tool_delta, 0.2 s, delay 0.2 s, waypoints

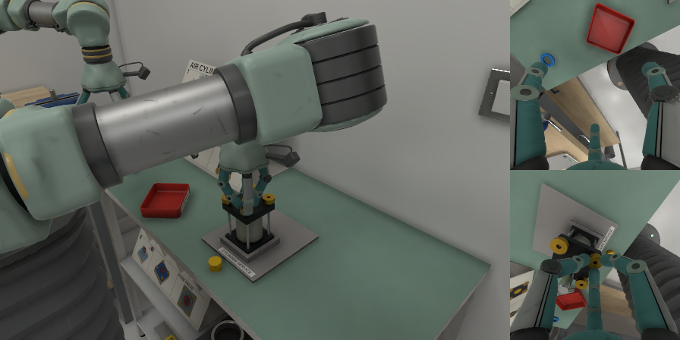R -28 422 596, 0 100 0, -79 0 -62, 17, tips 0 -17 146, 14 9 146, -14 7 146. L -344 343 819, 0 100 0, 70 0 -71, 142, tips 0 82 147, 71 -41 147, -71 -41 147. Base. Camera 566, -1 50 86, 100 3 0

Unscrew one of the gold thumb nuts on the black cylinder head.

R500500500500500457488t500505498i494495497m507498497 L500500500500500500500 B500501500
